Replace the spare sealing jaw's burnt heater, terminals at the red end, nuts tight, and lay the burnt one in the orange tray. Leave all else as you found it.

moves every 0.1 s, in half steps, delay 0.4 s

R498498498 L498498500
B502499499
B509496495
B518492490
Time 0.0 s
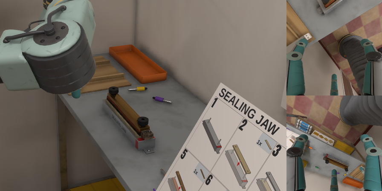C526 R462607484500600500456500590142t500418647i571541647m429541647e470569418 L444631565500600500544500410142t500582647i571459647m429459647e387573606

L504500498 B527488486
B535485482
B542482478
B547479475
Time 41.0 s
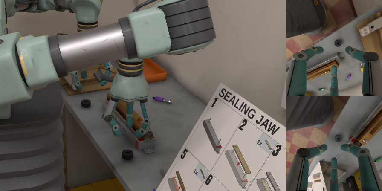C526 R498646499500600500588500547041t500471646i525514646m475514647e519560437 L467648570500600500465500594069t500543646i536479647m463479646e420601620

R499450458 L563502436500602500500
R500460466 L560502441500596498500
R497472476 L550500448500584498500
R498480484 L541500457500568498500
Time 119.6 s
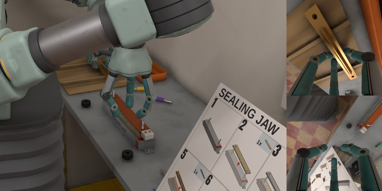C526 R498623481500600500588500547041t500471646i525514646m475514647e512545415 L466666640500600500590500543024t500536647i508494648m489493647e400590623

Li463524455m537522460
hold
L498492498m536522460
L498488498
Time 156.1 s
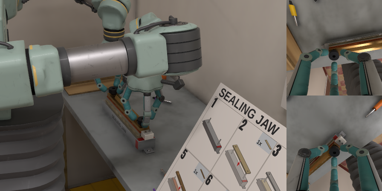C526 R507653525500600500430500429037t500474646i523513646m477513646e518578456 L485653569500600500578500437037t500527646i523487646m477487646e434587618

R500498496500352500500 L498498498500352500500
R500496496500352500500 L498496498500352500500
R491500495498350500500 L498496498500352500500
R496502496500352498500t500499501 L498500496500352500500
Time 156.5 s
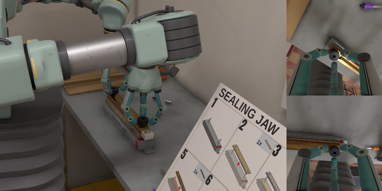C526 R507653525501600500512500401037t500474646i523513646m476513647e517573458 L485653569500600500598500522038t500527646i524487646m477487646e434591618

R498502498500352500500 L500504496500352500500
R500502498500352500500 L500504498500352502500e502528496
R500500498500368500500t500505500i497498500m504498500 L500500498500368502500t500497500i497501500m503502500
R500498498502450500500t500513500i490494500m510494500 L498496498500450500500t500489500i490505500m510506500
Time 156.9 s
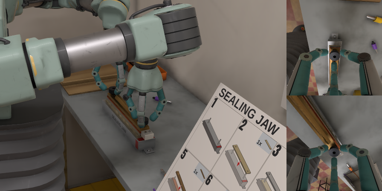C526 R507653524500600500585500448037t500474646i523513646m476513647e516571458 L485653569501600500543500590038t500527646i524487646m477486646e433596618

R498496496500548500500t500513500i490494500m510494500 L498496496500546500500
R498496496500620500500t500501499i497498499m503499499 L498496496500618500500t500492500m507504500
R500498498500644500500t500504496i496498496m505496496 L500498496500644500500t500499498i498502498m505502497
R500498498500648500500t500509493i489494492m511492492 L500498496500650500500t500493495i492505494m512505493
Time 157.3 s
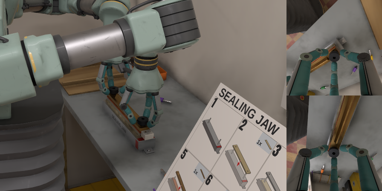C526 R507654525500600500596500529034t500476647i522513647m478513647e515568460 L485653569500600500461500592035t500525646i522487646m478487646e434601617

R498498498502648500500t500512494i486493492m514490491 L498498496500650500500t500488493i487508491m516508490
R498496498502648500500 L498496496500648500500
R498494498502648500500m512490493 L498494498500648498500t500490495i489506494m512506493
R498494498500648500500i487494494e506530495 L498494496500648498500t500489495i487507494m513507493
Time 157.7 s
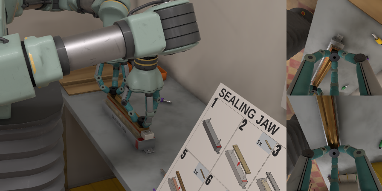C526 R507654525500600500594500466024t500480646i517509646m482511646e515569459 L485653569500600500524500597025t500521647i517490647m482491647e434598617

R498496498500648500500m512489493 L498494496500648498500i487506493
R498496498500648500500 L498494496502648500500i487507493
R498494498502648500500 L498494496502648500500
R498494498502650500500 L498494496500650500500
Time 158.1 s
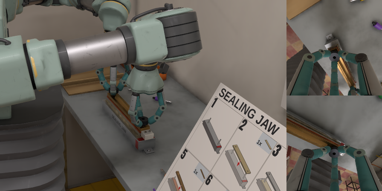C526 R507654524500600500532500405023t500481646i517509645m483511646e516572458 L485654569500600500591500541023t500520646i517491645m483491646e434594618

R498494498502650500500 L498494496500648500500
R498494498500648502500 L498494496500648500500
R498494498500648502500m511488492e500518500 L498494496500648500500e508470497
R498494498500648500500e502532500 L498494496500648500500
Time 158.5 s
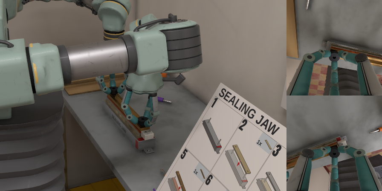C526 R507654524500600500446500416023t500481645i517510645m483511646e517577457 L485654569500600501589500454023t500520646i517491646m483491646e434589618

R498494498500648500500 L498494496500648500500
R498496500502648500500 L498494496500648500500
R500494498502648500500i486495493m510488493 L498494496500650500500
R500494498500648500500 L498494496500648500500
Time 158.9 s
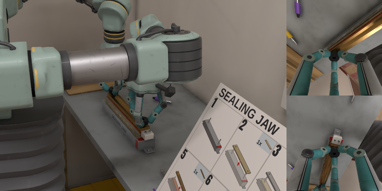C526 R507654524500600500400500490023t500481646i517509645m483511645e518582456 L485654569500600500520500402023t500519645i517490646m483490646e435585618

R500494498500648500500 L498494496500648500500
R500494500500650500500 L498494496500648500500e511472493
R500494498502642500500 L498494496502640500500
R500494498502600500500 L498494496502598500500
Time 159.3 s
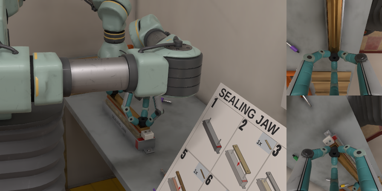C526 R507654524500600500430500572023t500481646i517509645m483510645e518588455 L485654569500600500435500424023t500519645i517490646m483490646e435581618

L498494496500550500500
L498494496500516500500t500492496i491508495m512507493
Lt500491495i490509494m514508492
Li489509494m515508492
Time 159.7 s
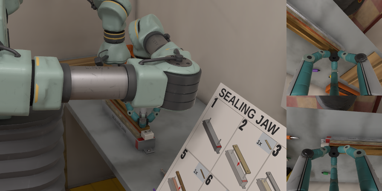C526 R507654525500600500511500599023t500480646i516510645m483509645e518595455 L485654569500600500400500500023t500519645i516490645m482490646e436576617

R500494498500492500500t500508496i491495495m509493495 L498494496500492500500t500492497i492507496m512506495
R500492498500450498500t500503499i497498499m503497499 L498490496500450500500t500497499i497502498m504502498
R500490498500402498500t500499500i501500500m499500500 L498488498500402500500t500501500i501499500m499500500
R500488498500364498500t500498500i502501500m498501500 L498490498500366500500t500502500i501498500m498500500
